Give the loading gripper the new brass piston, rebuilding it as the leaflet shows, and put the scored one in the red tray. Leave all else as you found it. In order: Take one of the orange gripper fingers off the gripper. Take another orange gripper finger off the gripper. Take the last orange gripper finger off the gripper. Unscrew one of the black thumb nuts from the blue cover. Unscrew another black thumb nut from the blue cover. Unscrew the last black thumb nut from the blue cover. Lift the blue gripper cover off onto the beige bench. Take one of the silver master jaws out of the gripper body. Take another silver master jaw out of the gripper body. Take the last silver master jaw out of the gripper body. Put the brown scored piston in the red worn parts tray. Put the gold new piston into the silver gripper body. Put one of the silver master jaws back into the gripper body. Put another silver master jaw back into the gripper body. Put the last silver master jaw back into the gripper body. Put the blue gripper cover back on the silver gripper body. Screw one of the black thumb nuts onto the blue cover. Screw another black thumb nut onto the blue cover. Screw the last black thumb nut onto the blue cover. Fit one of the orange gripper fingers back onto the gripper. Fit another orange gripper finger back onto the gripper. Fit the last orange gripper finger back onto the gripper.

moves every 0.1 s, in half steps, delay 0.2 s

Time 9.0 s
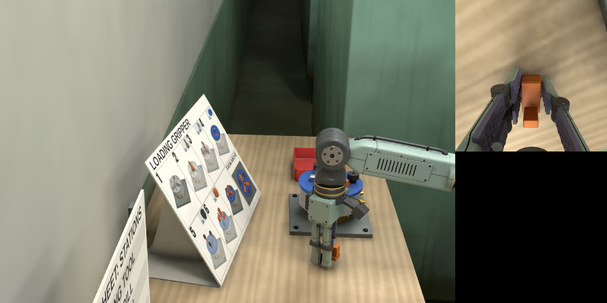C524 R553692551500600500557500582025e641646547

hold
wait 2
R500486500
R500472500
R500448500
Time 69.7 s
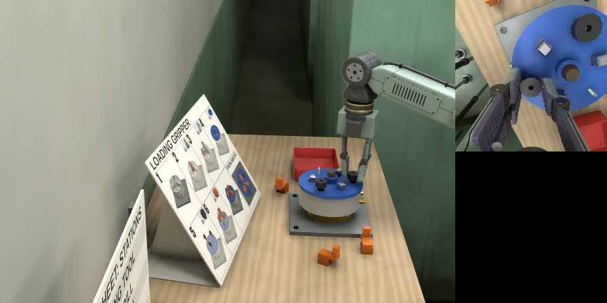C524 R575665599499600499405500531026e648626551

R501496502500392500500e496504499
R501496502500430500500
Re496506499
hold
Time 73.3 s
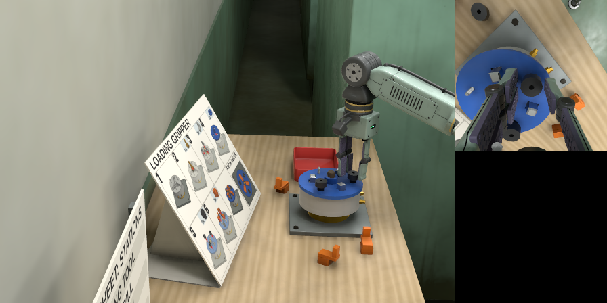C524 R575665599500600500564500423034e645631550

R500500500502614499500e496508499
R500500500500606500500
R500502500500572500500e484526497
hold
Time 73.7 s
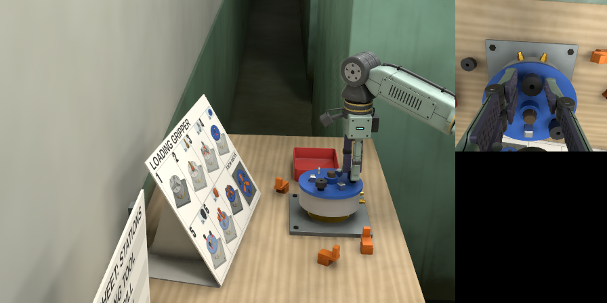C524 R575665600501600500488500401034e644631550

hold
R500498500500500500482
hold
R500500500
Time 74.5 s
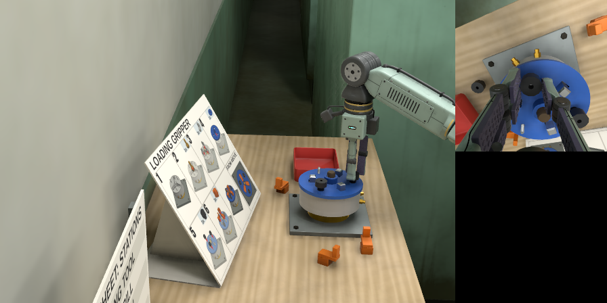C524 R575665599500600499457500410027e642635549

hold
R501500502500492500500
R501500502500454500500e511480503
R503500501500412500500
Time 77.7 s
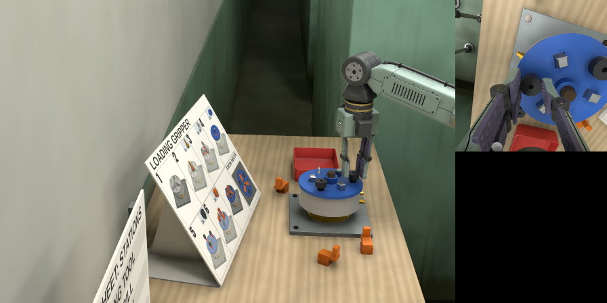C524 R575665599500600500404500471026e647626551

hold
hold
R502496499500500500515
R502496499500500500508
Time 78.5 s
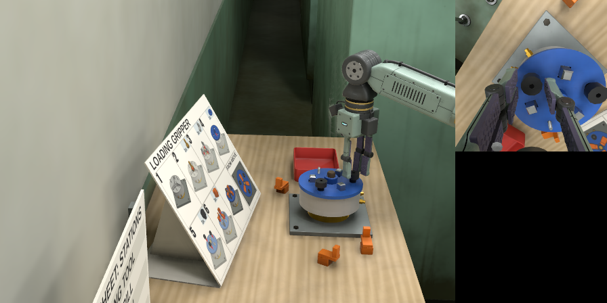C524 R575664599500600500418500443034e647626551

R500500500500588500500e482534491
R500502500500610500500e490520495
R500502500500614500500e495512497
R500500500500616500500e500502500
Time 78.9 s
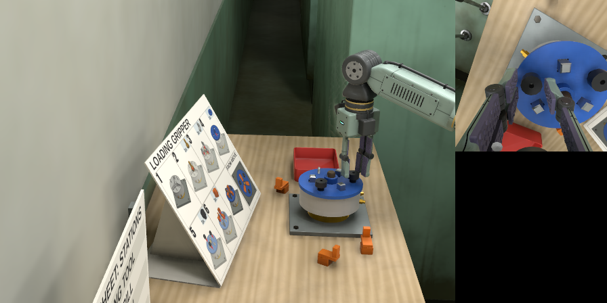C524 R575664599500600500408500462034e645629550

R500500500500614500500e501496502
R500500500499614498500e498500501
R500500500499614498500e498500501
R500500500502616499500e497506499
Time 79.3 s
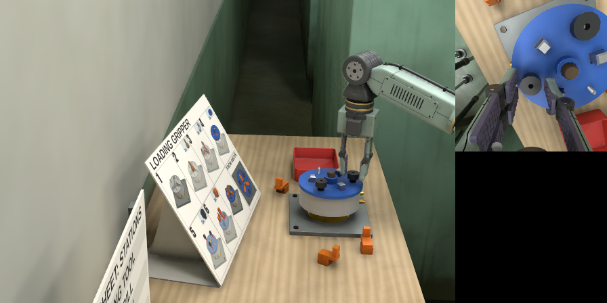C524 R575665599499600500414500550034e645630550

R500500500502616499500e504498499
R500500500500618500500e500500500
R500500500500614500500e501496502
R500502500500614500500e497506499
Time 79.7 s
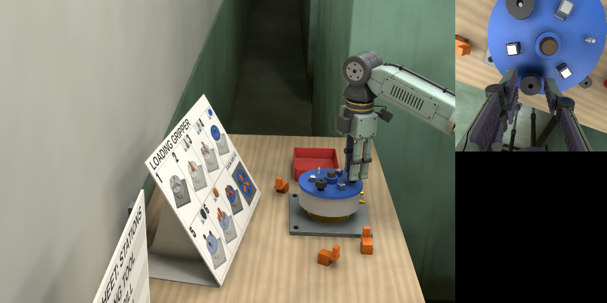C524 R575665599500600500468500595034e645631550

R500500500500616500500e498502501
R500500500500614500500e499496503
R500500500500616500500e498500501
R500500500500614500500e503494501
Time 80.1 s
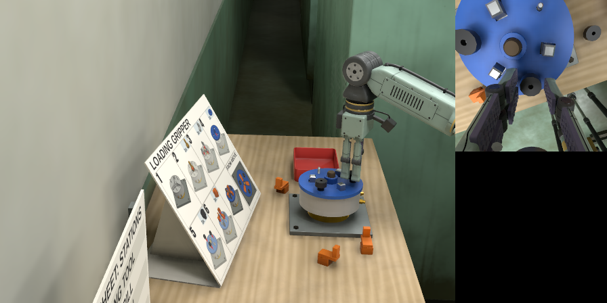C524 R575665599499600500547500588034e645631550

R500500500500616500500e500500500
R500500500500614500500e501496502
R500500500500616500500e496506499
R500500500500618500500e498500501
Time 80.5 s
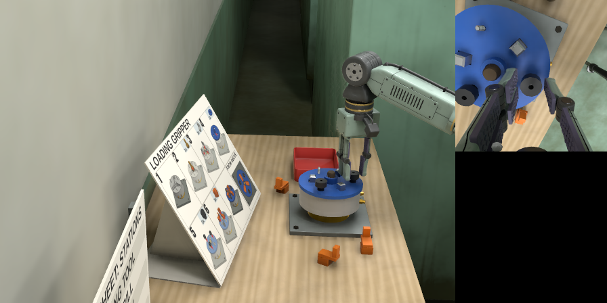C524 R575665599500600500599500515034e645631550

R500500500500614500500e501496502
R500502500499616498500e498498501
R500502500499614498500e501494502
R500500500500616500500e497504499
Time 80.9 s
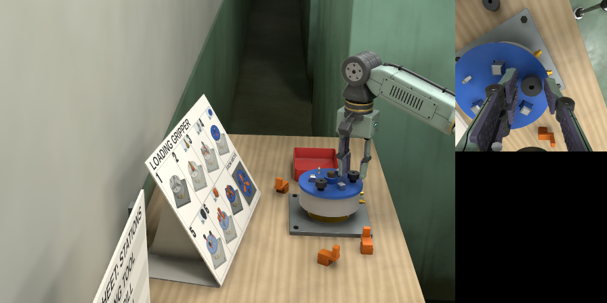C524 R575665599500600500578500437034e645631550

R502500499500614500500e502500499
R500500500502616499500e495512497
R500500500500606500500
R498500501500570500500e486526496
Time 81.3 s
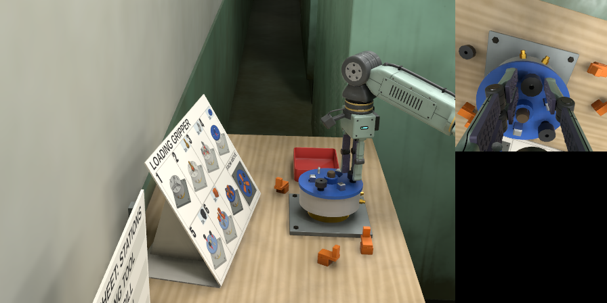C524 R575665599500600500507500400034e645631550

hold
hold
R500500500500500500483
hold
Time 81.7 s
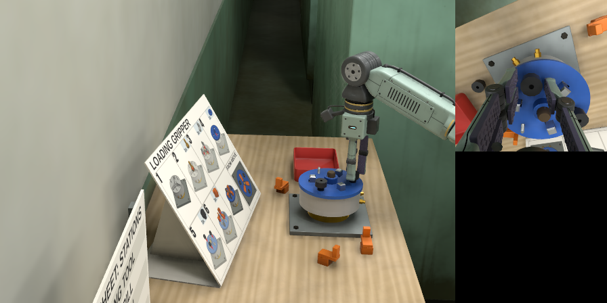C524 R575665599500600500457500410034e643635549

hold
hold
hold
hold
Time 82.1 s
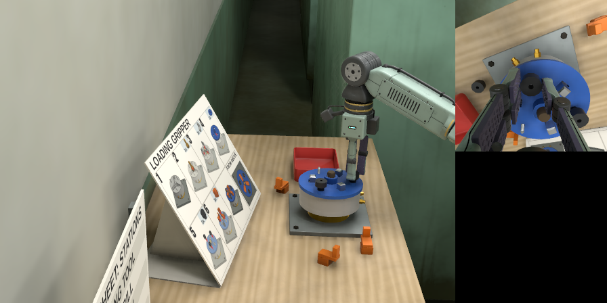C524 R575665599500600500457500410027e643635549

hold
hold
R503500501500492500500
R503500501500454500500e511480503
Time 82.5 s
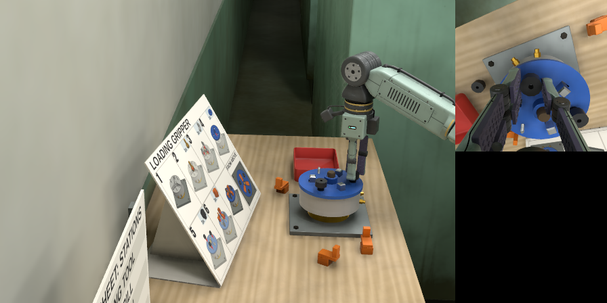C524 R575665599500600500457500410026e643635549

R503498501500412500500e519462507
R503498501500390500500e524452511
R503498501500384500500
R501498502500382500500e510480505
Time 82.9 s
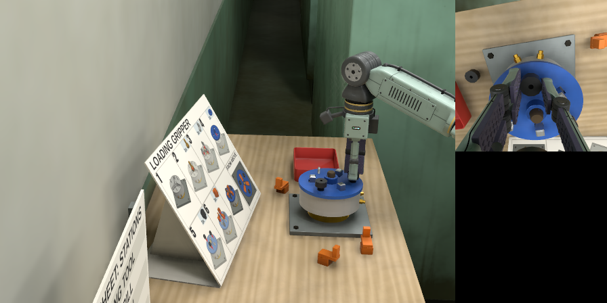C524 R575665599500600500486500401026e644631550

R501498502500384500500e500498500
R501498502500382500500e500498500
R501498502500384500500e500502500
R501498502500384500500e502500499
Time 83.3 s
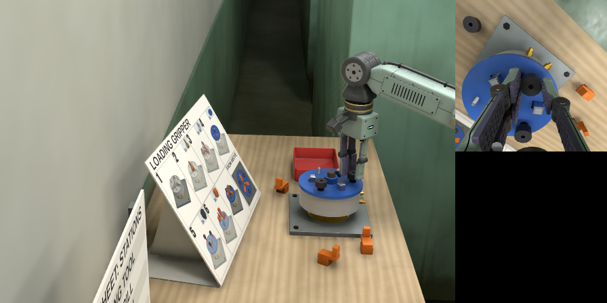C524 R575665599500600500555500416026e647626551

R501498502500384500500e500500500
R501498502500384500500e497502499
R501498502500384500500e500500500
R501498502498382501500e501496502
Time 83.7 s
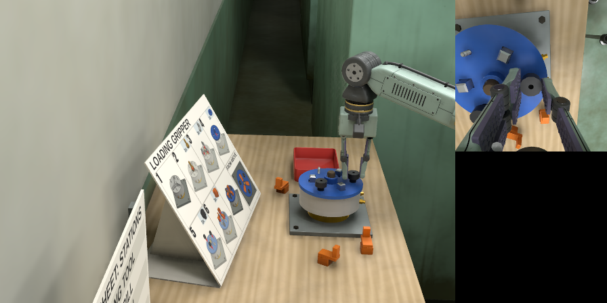C524 R575665599500600501600500493026e648626551

R501498502498384501500e501496502
R499498503500386500500e500500500
R499498503501382502500e500500500
R499496503499386503500e500498500
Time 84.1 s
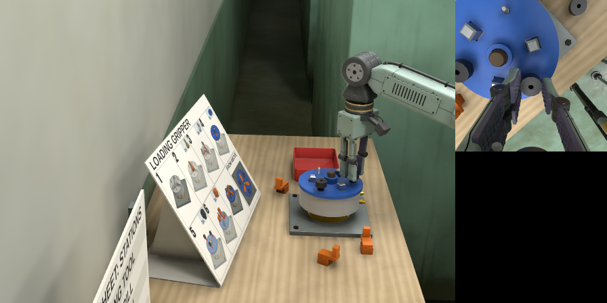C524 R575665599500600500573500568026e647626551

R500496500499386503500e500502500
R500496500498384501500e500500500
R500496500500382500500e498500501
R500496500500386500500e500498500
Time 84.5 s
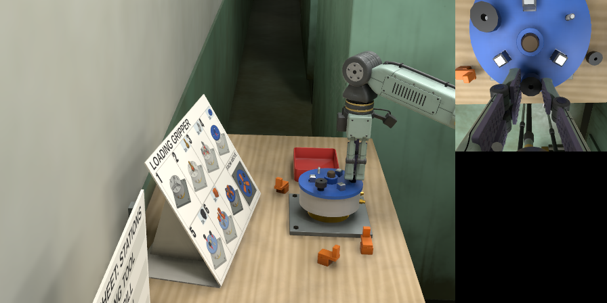C524 R575665599500600500510500600026e647626551

R500496500498384501500e499496503
R500496500498384501500e498500501
R500496500498384501500e498498501
R500496500498384501500e496500501
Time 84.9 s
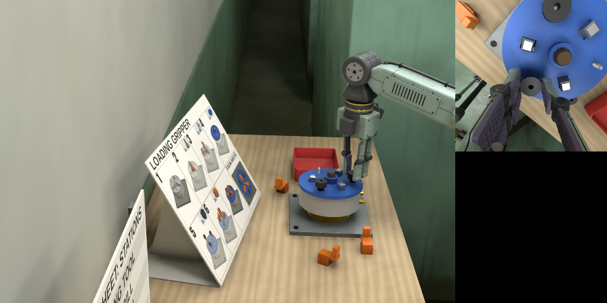C524 R575665599500600500434500575026e647626551

R500496500498386501500e501492504
R500496500500386500500e501492504
R500496500500392500500e501496502
R500496500500430500500
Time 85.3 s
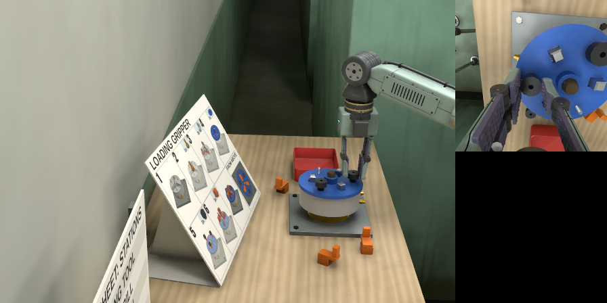C524 R575665599500600500400500491026e647626551

R502496499500470500500
hold
hold
R501496502500502500515
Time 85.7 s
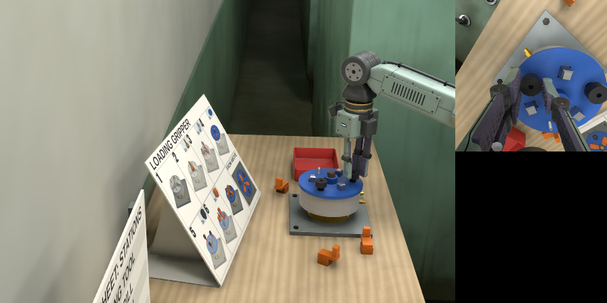C524 R575665599500600500418500443026e647626551

R501496502500500500508
hold
hold
R499500498500508500500
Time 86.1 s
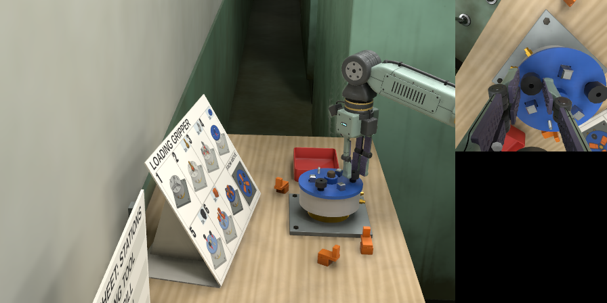C524 R575664600500600500418500443032e647625551

R500500500500546500500
R500500500500588500500e482534491
R500502500500610500500e490520495
R500502500500614500500e495510497
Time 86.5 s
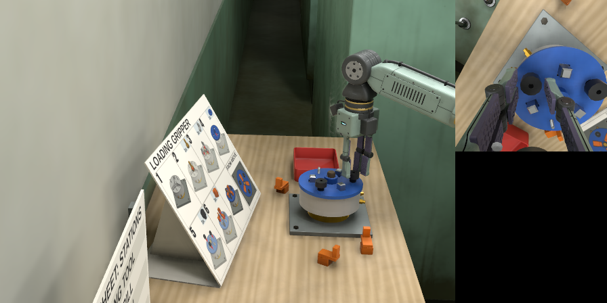C524 R575664599500600500411500454034e647627551

R500500500500614500500e497504499
R500500500500616500500e500500500
R500500500500614500500e500502500
R500500500500616500500e500502500
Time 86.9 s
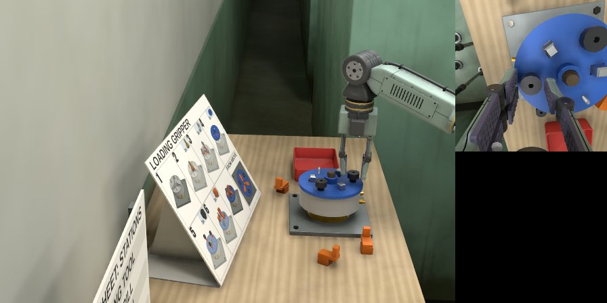C524 R575664600500600500405500532034e645630550

R500500500500618500500e497506499
R500500500499616498500e502498499
R500500500499614498500e500498500
R500500500500616500500e503496501
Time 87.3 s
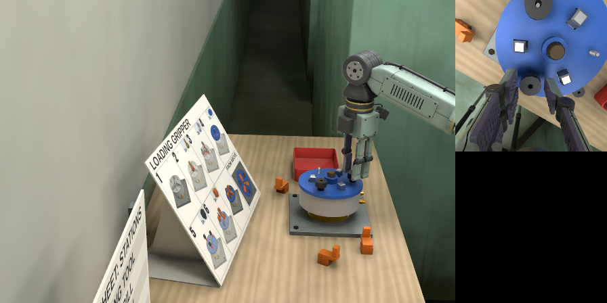C524 R575664599499600500459500591034e645631550

R500500500500614500500e499506498
R500500500500616500500e500500500
R500500500500616500500e501494502
R500502500500616500500e500500500
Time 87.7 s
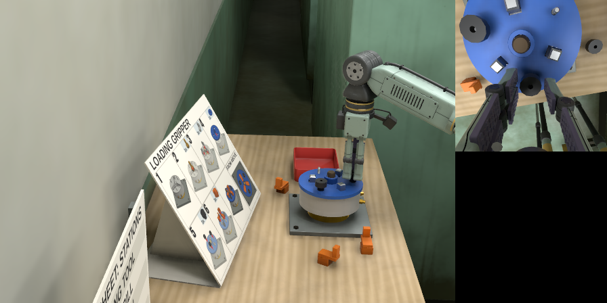C524 R575665599499600500538500592034e645631550

R500502500500614500500e502500499
R500500500499616498500e496506499
R500498500499616498500e498498501
R500500500502616499500e498502501
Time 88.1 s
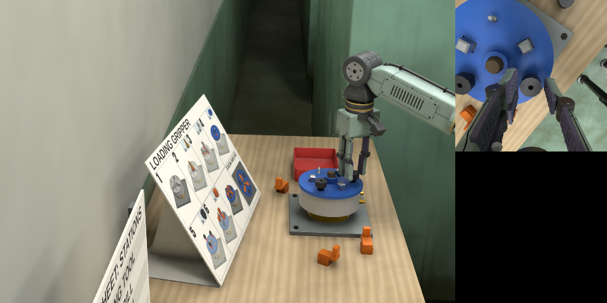C524 R575665600499600501594500535034e645631550

R500500500500616500500e503496501
R500502500500616500500e503496501
R500500500500614500500e498498501
R502500499500614500500e501494502
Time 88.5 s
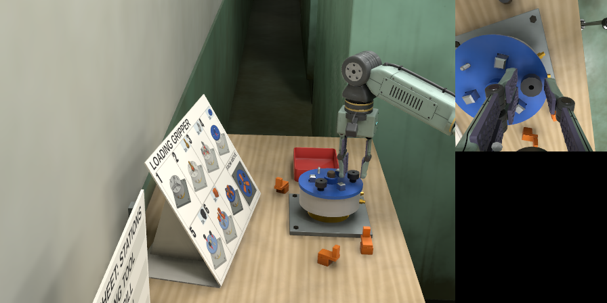C524 R575665599500600501593500464034e645631550

R500500500500614500500e497504499
R500500500500614500500e498500501
R500500500502616499500e493512498
R500500500500608500500e486526496
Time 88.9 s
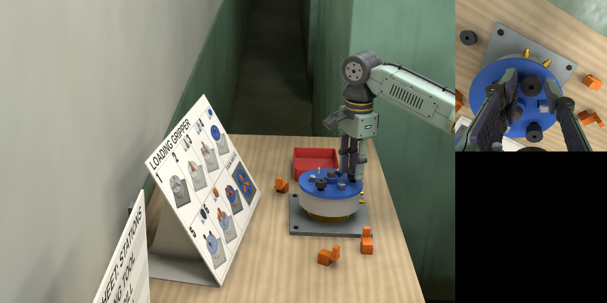C524 R575665599500600500538500407034e645631550

R500502500500572500500
R500502500
hold
R500498500500500500483
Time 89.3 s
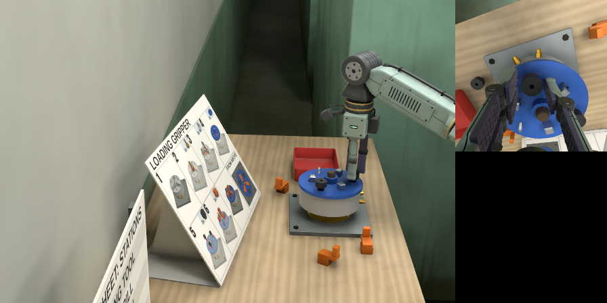C524 R575665600500600500462500408034e643635549

hold
hold
hold
hold
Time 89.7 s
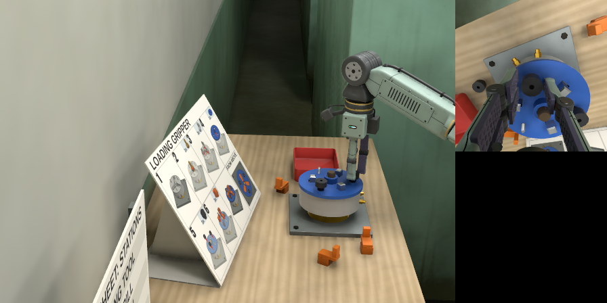C524 R575665599500600500457500410030e642635549

hold
hold
hold
R501500502500492500500
